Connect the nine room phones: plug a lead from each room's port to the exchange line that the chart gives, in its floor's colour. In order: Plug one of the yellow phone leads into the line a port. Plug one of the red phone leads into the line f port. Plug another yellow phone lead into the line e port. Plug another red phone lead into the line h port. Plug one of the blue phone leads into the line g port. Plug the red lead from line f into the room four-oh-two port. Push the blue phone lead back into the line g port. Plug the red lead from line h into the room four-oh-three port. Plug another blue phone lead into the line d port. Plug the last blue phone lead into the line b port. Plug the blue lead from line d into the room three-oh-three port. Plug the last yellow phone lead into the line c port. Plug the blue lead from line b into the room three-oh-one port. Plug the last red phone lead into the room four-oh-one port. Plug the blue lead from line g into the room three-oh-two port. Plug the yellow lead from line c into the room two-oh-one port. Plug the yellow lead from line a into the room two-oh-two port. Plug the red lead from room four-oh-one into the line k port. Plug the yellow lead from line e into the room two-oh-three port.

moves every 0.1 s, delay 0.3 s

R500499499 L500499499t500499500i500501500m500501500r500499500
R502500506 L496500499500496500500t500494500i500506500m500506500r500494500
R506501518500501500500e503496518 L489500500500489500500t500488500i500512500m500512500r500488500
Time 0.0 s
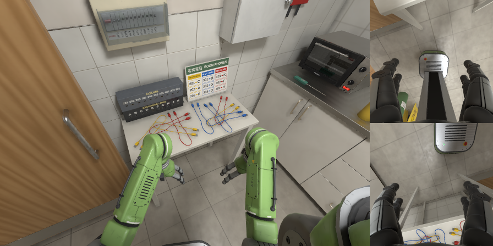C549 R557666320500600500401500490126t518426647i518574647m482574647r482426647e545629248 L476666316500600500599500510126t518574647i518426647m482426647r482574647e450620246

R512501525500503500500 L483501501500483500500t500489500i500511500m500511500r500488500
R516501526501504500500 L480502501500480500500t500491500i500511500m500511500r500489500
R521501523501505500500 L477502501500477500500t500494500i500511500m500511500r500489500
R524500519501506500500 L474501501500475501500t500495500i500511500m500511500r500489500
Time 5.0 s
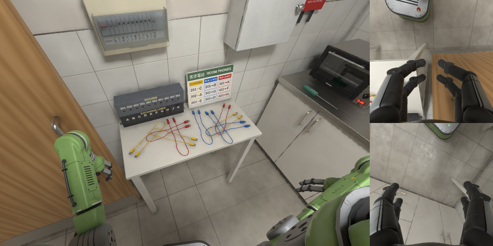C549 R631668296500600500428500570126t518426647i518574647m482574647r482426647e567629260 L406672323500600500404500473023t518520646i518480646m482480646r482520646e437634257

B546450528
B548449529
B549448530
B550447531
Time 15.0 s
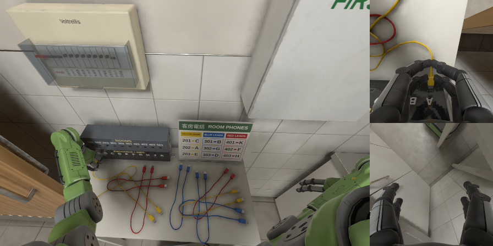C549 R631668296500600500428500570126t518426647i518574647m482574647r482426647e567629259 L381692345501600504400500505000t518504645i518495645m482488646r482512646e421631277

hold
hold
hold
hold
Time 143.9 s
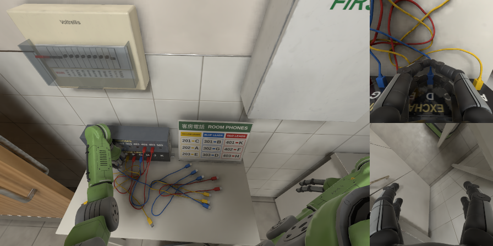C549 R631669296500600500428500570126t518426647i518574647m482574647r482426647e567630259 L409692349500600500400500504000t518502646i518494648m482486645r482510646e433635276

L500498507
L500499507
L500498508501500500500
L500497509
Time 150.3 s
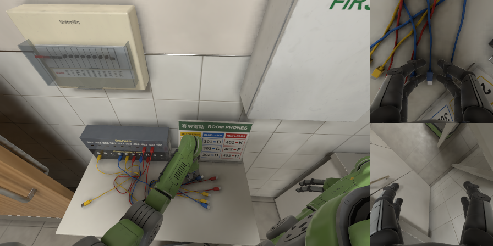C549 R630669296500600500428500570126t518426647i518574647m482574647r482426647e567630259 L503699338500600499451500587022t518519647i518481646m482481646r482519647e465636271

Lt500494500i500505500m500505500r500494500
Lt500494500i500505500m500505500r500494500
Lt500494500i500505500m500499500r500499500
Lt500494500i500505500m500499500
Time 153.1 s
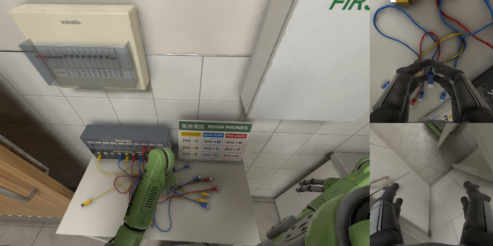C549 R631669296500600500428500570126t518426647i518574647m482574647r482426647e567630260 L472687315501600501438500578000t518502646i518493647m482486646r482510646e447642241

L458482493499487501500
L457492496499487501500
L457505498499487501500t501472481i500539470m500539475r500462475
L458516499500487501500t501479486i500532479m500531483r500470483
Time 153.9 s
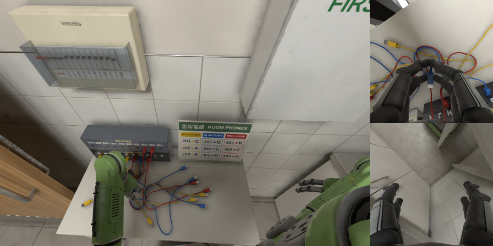C549 R631670296500600500428500570126t518426647i518574647m482574647r482426647e567631260 L434684309501600500412501548000t519502646i518492648m482486646r482511646e446640236

L447504519500485501500i500504498m500506498
L450504529500486501500t500485492i500522488m500523490r500477489
L456505538500487502500t500474483i500536474m500538477r500463476
L464505545500488502500t500470479i500541467m500543470r500458469
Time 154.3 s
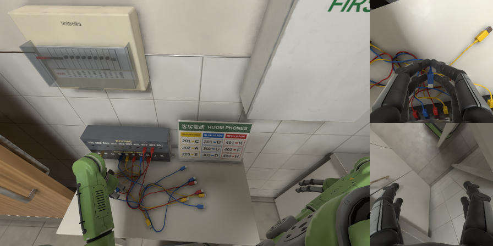C549 R631670296500600500428500570126t518426647i518574647m482574647r482426647e567631260 L413688313501600500404501527000t518504646i518492647m482485647r482512647e441641246

L472502547501492501500t500471480i500542468m500542471
L480498546501496501500r500459470
L487498540
L493500533t500471481
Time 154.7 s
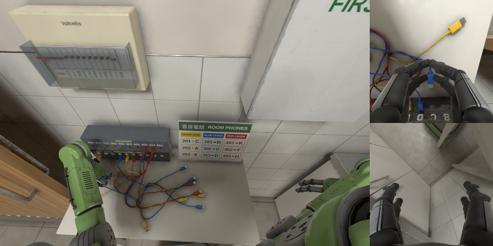C549 R631669296500600500428500570126t518426647i518574647m482574647r482426647e568631260 L396690330501600499400501509000t518501644i518492646m482486646r482510646e430637265

L498504521i500543468
L500507510502500500500
L500507503t500471480i500544467
hold
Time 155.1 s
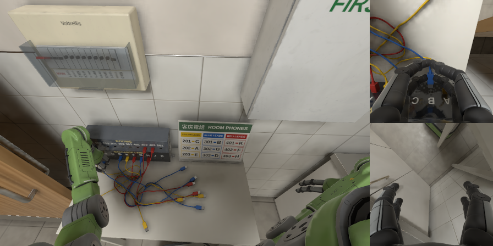C549 R631669296500600500428500570126t518426647i518574647m482574647r482426647e568631259 L390691345500600499400500507000t518501645i518492646m482486646r482510646e425631278

hold
hold
hold
hold
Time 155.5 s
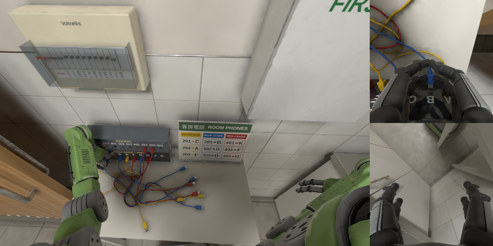C549 R631669296500600500428500570126t518426647i518574647m482574647r482426647e568631259 L390693347500600500400500507000t518500645i518491647m482486646r482510646e425632278

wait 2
L499501501500501500500
L499502503500502500500
L500501504500502500500
L500499505
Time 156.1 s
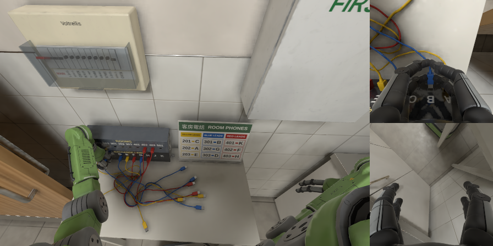C549 R631669296500600500428500570126t518426647i518574647m482574647r482426647e568631259 L390693347500600500400500507000t518500645i518491647m482486646r482510646e425632278

L500497505
L500497505
L500498504
L500496505
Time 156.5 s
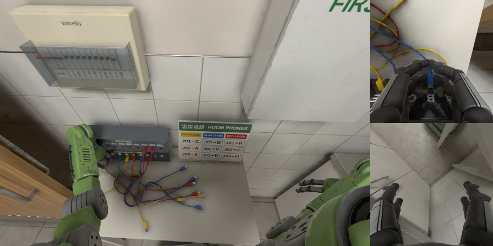C549 R631669296500600500428500570126t518426647i518574647m482574647r482426647e567631260 L390693350500600500400500509000t518500645i518491647m482486646r482510646e424630281

L500496506
L500497507
L500498507
L500497508
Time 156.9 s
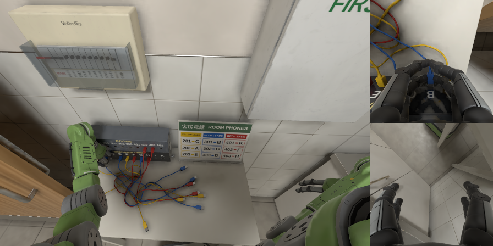C549 R631669296500600500428500570126t518426647i518574647m482574647r482426647e568631260 L391693352500600499400500509000t518500645i518491647m482486646r482510646e424629283

L500497509
L500497509
L500498505
R500500500 L500498502
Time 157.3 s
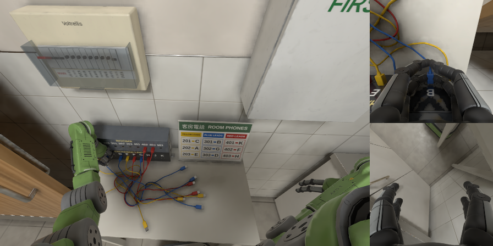C549 R631669296500600500428500570126t518426647i518574647m482574647r482426647e568631260 L391693354500600499400500509000t518500645i518491647m482486646r482510646e423628285

L500497500
L500498499
L500498498
L500497497
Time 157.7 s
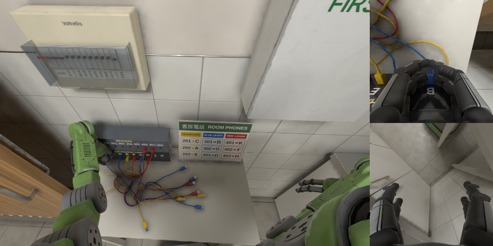C549 R631669296500600500428500570126t518426647i518574647m482574647r482426647e568631260 L391693353500600500400500509000t518500645i518491647m482486646r482510646e424628284

hold
L500498498
hold
hold
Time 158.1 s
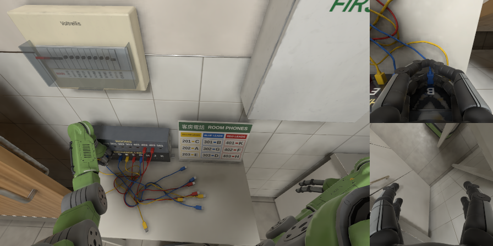C549 R631669296500600500428500570126t518426647i518574647m482574647r482426647e568631259 L391693352500600500400500509000t518500645i518491647m482486646r482510646e424629282

L500499498
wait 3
Li500544467m500542472r500460471
Lt501481488i500534478m500533481r500469481
Lt501502497i500511493m500513494r500490494
Lt500516501i500492499m500497500r500506500
Lt500516501i500488500m500495500r500508500
Lt500512502i500486502m500495501r500508501
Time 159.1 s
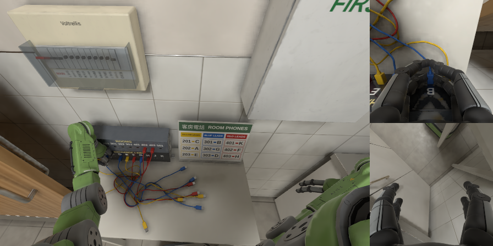C549 R631669295500600500428500570126t518426647i518574647m482574647r482426647e568631259 L391693352500600500400500509000t518501645i518492647m482486646r482511646e424629282

Li500492502
Li500498500m500499500
L499499499i500501500r500505501
L499493498r500505502
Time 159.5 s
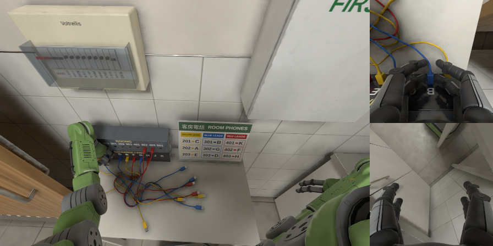C549 R631670296500600500428500570126t518426647i518574647m482574647r482426647e567631259 L390692352500600500400500509022t518518646i518480647m482481647r482517646e424629283

L500487494r500505502
L505489482r500501500
L512494471r500498499
L520500461500503500500
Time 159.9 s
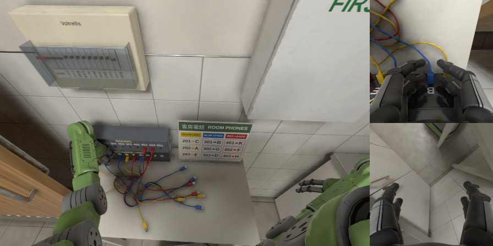C549 R631670296500600500428500570126t518426647i518574647m482574647r482426647e568631259 L390690352500600500400500509021t519518647i518481646m482481646r482520647e424629282

L527502457500506500500r500498500
L533498457499512500500
L538494460499517499500
L542496463499521499500
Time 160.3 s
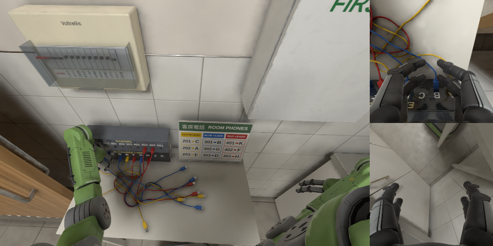C549 R631669296500600500428500570126t518426647i518574647m482574647r482426647e568631259 L398689337499600501401499513021t519518647i518481647m482481646r482519646e432637267

L544501467499524500500
L546501471499526500500
L548499475499527499500
L547497479499527499500
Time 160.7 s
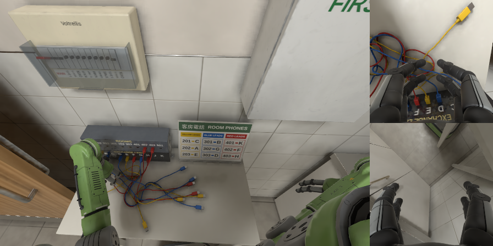C549 R631670296500600500428500570126t518426647i518574647m482574647r482426647e567631260 L413687323499600501407499537021t519518647i518481647m482481646r482519647e441640250

L545496482499527499500
L541494485499525499500
L538494487499522499500
L536499490500520499500
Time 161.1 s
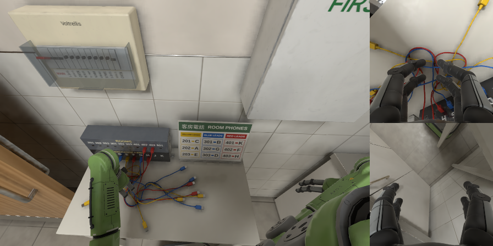C549 R631670296500600500428500570126t518426647i518574647m482574647r482426647e567631260 L433686313499600501428499570021t519518647i518481647m482481646r482519647e446640237

L535506491500519499500
L535508492499519499500
L535507492499519499500
L536505493500518499500
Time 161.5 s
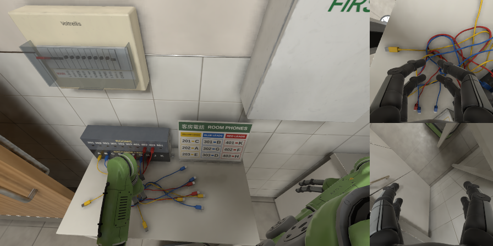C549 R631670296500600500428500570126t518426647i518574647m482574647r482426647e567631260 L449685308499600500454499589021t519518647i518481647m482481646r482519647e446639232

L537503493500517499500
L538503494500516499500
L539503494500516498500
L542504494500515498500
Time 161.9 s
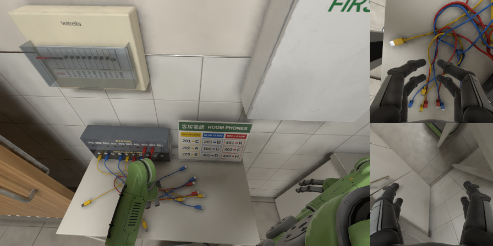C549 R631670296500600500428500570126t518426647i518574647m482574647r482426647e567631260 L467688305499600500484500599021t519518647i518481647m482481646r482519647e445640233

L544504495500514499500
L546504495500511499500
L545505495500507499500
L539505495500503499500
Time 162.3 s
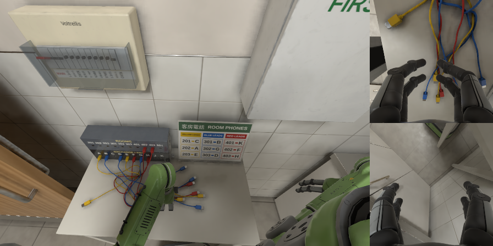C549 R631670296500600500428500570126t518426647i518574647m482574647r482426647e567631260 L483690303499600500504500600021t519518647i518481647m482481646r482519647e447641238

L532504496
L522505497
L513505498
L506503499
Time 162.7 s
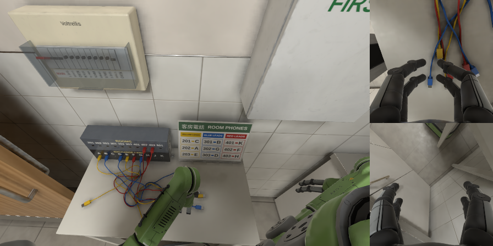C549 R631670296500600500428500570126t518426647i518574647m482574647r482426647e567631260 L501692300499600500513500599021t519518647i518481647m482481646r482519647e452641244

hold
hold
hold
hold
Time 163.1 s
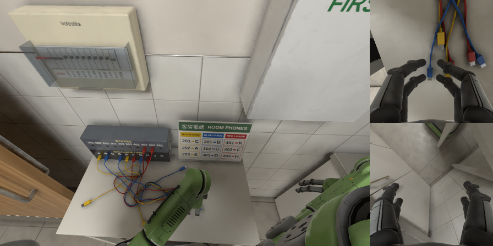C549 R630670296500600500428500570126t518426647i518574647m482574647r482426647e567631260 L506694300499600500513500599021t519518647i518481647m482481646r482519647e454642245

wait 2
L500506499e500509500
L500512499500501500500e500510500
L500513499e500505500
L500511499
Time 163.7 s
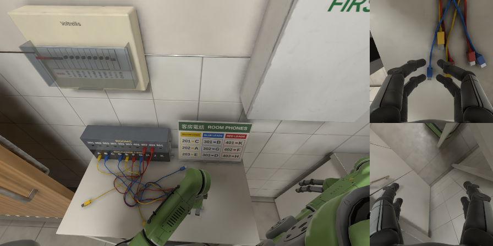C549 R630669296500600500428500570126t518426647i518574647m482574647r482426647e567632260 L506694300500600500513500599021t519518647i518481647m482481646r482519647e454643245

L499509499
L499506499t500497500i500503500m500502500r500497500
Lt500495500i500505500m500504500r500495500
Lt500495500i500505500m500504500r500495500
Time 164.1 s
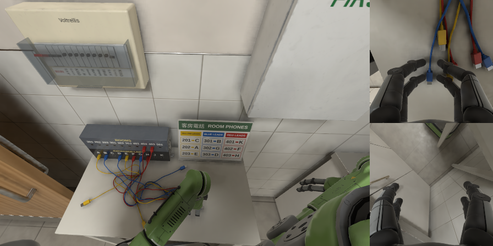C549 R630668296500600500428500570126t518426647i518574647m482574647r482426647e567630260 L507698300499600500513500599021t519518647i518481647m482481646r482519647e454643245

Lt500495500i500505500m500504500r500495500
Lt500495500i500505500m500505500r500495500
Lt500495500i500505500m500499500r500499500
Lt500495500i500505500m500499500
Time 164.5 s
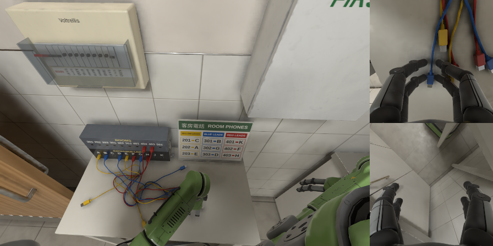C549 R630668296500600500428500570126t518426647i518574647m482574647r482426647e567630260 L507699300500600500514500599012t519513647i518486647m482484646r482514647e454643245

Lt500495500i500505500
Lt500495500i500505500
Lt500495500i500506500
Lt500494499i500507499
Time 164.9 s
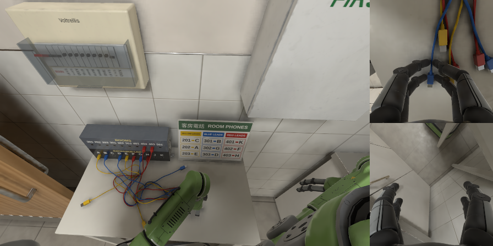C549 R630668296500600500428500570126t518426647i518574647m482574647r482426647e567630260 L507699300500600500513500599000t519507647i518491647m482484647r482513647e454643245

Lt500496499i500506499m500502500r500498500
Lt500486492i500521489m500519492r500480491
Lt500475484i500536476m500535481r500465480
Lt500468477i500545463m500544470r500456468
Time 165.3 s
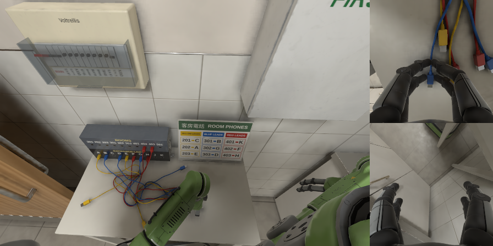C549 R630668296500600500428500570126t518426647i518574647m482574647r482426647e567630260 L507699300500600500513500599000t519505648i518493648m482483647r482513647e454643245

hold
hold
Lr500458470
hold
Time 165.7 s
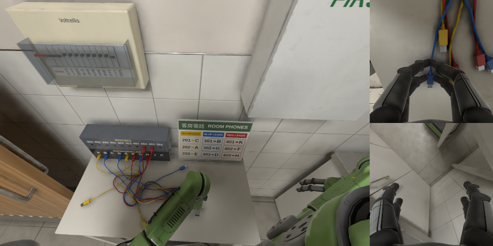C549 R630668296500600500428500570126t518426647i518574647m482574647r482426647e567630260 L507699300500600500513500599000t519503647i518494648m482486646r482510646e454643245

hold
L499492499
L498484499
L490479500
L480478501
L465482503500496500500
L453488505500491500500
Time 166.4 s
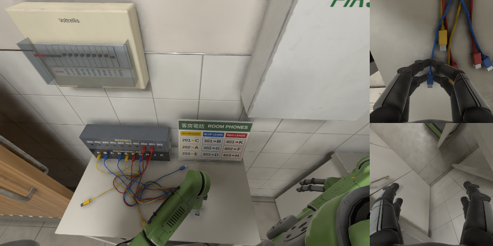C549 R630668296500600500428500570126t518426647i518574647m482574647r482426647e567630260 L506694300500600500513500599000t519503647i518494648m482486646r482510646e453642244

L447492505500484501500
L448493505500478501500
L452494506500475501500
L457496507500473501500
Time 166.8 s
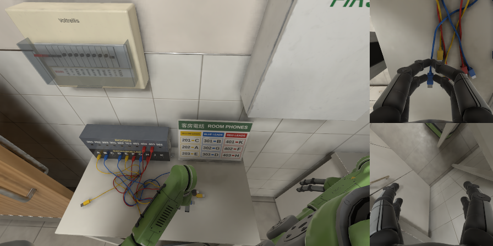C549 R630668296500600500428500570126t518426647i518574647m482574647r482426647e567630260 L490687302501600500504500600000t519503647i518494648m482486646r482510646e447641238

L459497508500472501500
L461495508500472501500
L463488509499472501500
L465481511499472501500
